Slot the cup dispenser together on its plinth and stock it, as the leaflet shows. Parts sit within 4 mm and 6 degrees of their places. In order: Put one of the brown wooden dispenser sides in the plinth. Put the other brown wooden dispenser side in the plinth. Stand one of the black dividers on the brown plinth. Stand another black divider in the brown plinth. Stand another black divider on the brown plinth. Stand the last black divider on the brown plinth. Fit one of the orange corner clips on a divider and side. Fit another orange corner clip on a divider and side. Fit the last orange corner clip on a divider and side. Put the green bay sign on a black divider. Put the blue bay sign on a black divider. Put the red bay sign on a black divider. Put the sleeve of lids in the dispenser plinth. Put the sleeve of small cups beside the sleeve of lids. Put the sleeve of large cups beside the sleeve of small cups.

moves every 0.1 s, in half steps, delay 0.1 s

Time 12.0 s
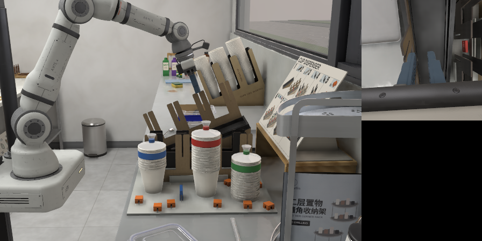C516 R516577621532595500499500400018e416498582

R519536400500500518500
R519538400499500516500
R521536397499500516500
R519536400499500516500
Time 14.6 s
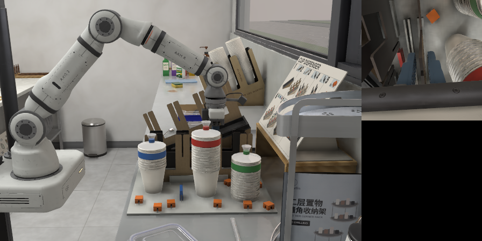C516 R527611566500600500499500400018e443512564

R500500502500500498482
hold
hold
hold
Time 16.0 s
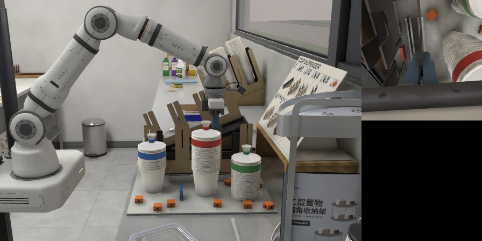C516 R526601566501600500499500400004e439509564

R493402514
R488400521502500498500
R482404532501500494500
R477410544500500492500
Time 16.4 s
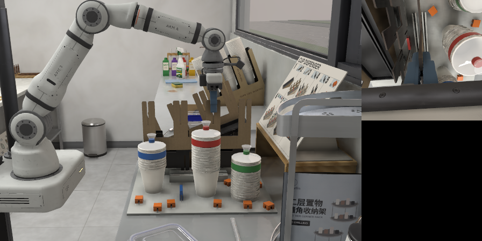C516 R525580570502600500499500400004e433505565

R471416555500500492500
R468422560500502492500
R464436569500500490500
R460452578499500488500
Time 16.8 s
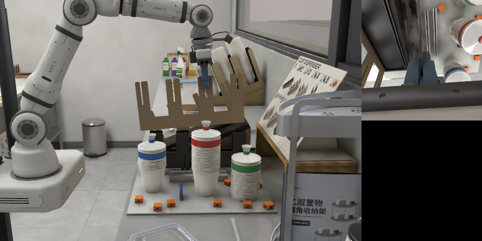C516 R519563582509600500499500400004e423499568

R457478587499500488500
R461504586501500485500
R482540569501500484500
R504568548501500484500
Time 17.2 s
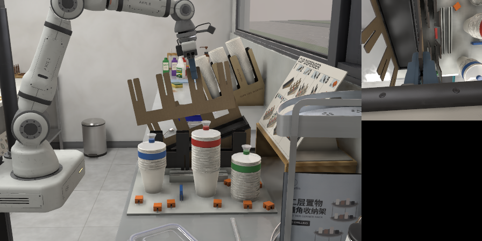C516 R511561599520598499499500400004e412495572

R523580524499500488500
R530576508500500490500
R524556499
R514534499501500496500
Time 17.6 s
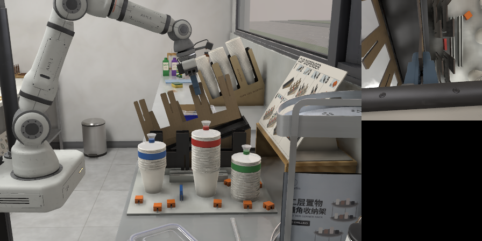C516 R516577604529596499499500400004e413495574

R506514499
hold
hold
hold
R502504502
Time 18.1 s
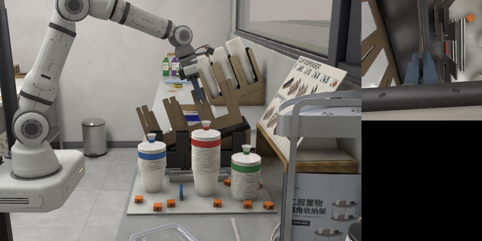C516 R517580604530595500499500400004e415496575

R506510501
R508514500
R508514500
R504510499
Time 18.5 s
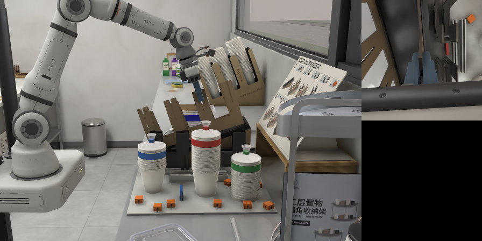C516 R518582604530595500499500400004e416497575

R500504498
R499504496
R499502494498500502500
R501504494
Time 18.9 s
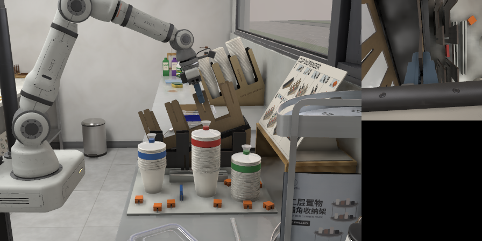C516 R518583604531595500499500400004e417497575

hold
R502502500
R500502502
hold
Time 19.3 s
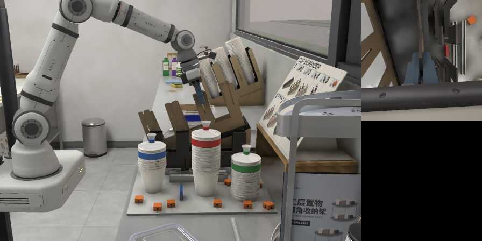C516 R519583603530595500499500400004e417497575

hold
hold
hold
hold
R506500501
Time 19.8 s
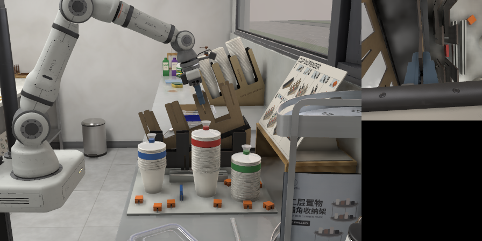C516 R519584604530595499499500400004e417497576

R510502500500500498500
R508506500
R502506500501500496500
R498506500501500494500
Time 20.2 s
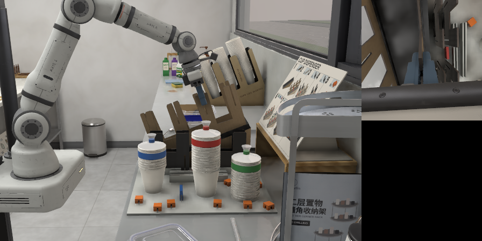C516 R520585604531595499499500400004e419498576

R498508500501500494500
R498508500499500494500
R498510500499500494500
R500510500
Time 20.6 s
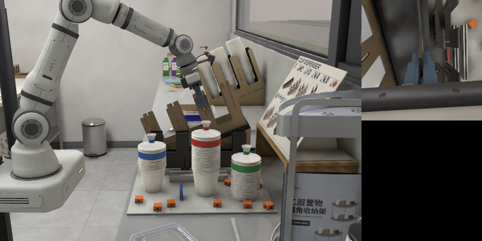C516 R520587604535594499499499400004e417497576

R500508500502500498500
R502504500
hold
hold
R502504500500500500514
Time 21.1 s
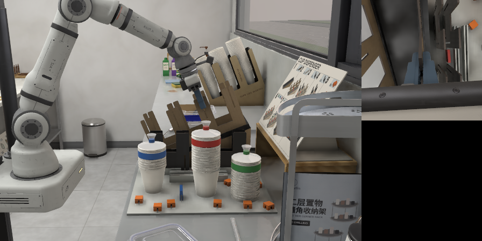C516 R519588604537593499499500400004e417497576

hold
hold
hold
hold
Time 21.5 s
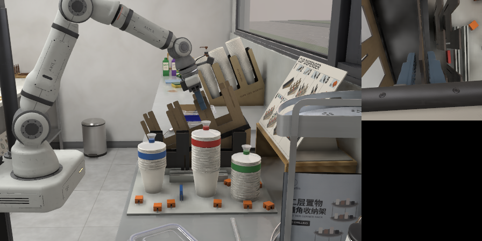C516 R520588604537593499499500400018e417497576

hold
hold
hold
R494486501
R488472501
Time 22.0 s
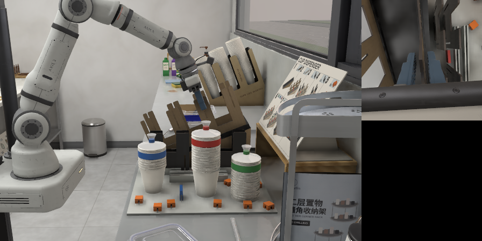C516 R520588604537593499499500400018e417497576

R478448501498498500500
R471434500497492503500
R471436500493482506500
R475448497490472508505
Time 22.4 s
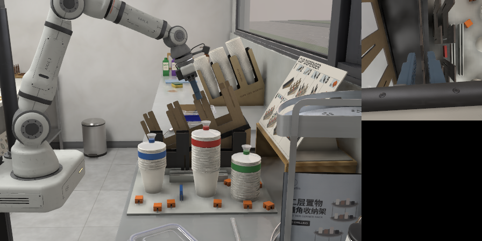C516 R515577604536593499503498400018e411495574

R476464495488466509500
R476472493490464508510
R471480490490464510500
R471486488490464510508
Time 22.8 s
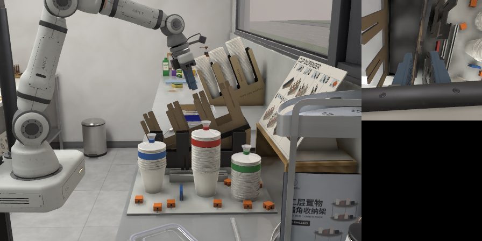C516 R510570603530595500528491404028e407493572

R468494484490464508500
R468500482490464508509
R465504481490464510500
R465510479492464510508
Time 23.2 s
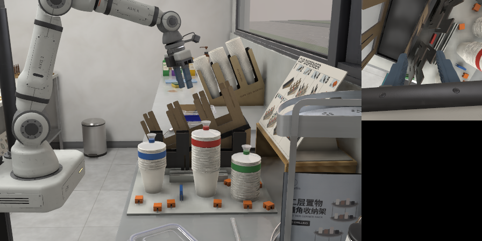C516 R503568599524597500553487416045e403492570

R466514477492464510500
R464516477492462510506
R465524479494462510500
R465530479494464510500
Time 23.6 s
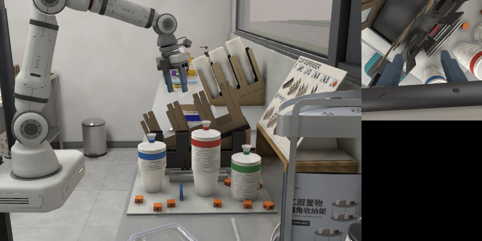C516 R495572595517599500575487435058e400491569

R465538479494464510500
R465546479496462509500
R467556479496462509500
R467560479496464509500
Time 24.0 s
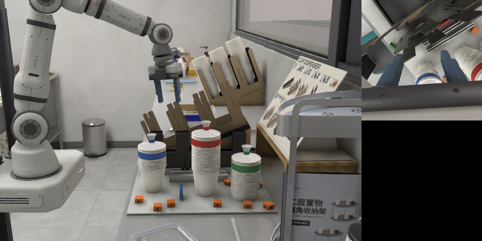C516 R488581590511599500590490458058e397490567

R465560479498464509500
R465560479498464509500
R467556480498464509500
R471550482500468508500
